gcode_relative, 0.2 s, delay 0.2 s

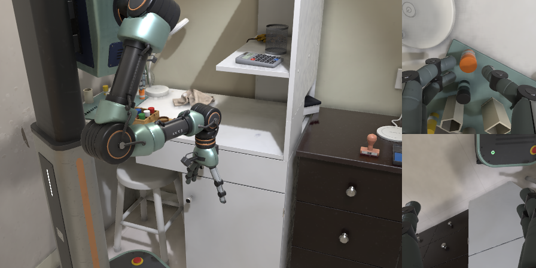R 204 -260 762, 0 0 -100, 0 100 0, 126, tips 0 -75 146, 12 74 147, -12 74 147. L 489 538 826, 0 0 -100, -57 -82 0, 34, tips 0 26 146, 12 -25 147, -12 -25 147. Base. Camera -498 -1093 1462, 57 70 -43, 77 -64 -2

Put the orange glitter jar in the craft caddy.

T2 G91 G1 X0.1 Y-0.2 Z-10.1 A0.0 B0.1 C0.5 S26.9
T2 M100 (thumb) 0.0 -5.1 0.0
T2 M100 (index) 0.0 5.1 0.1
T2 M100 (middle) 0.0 5.1 0.1
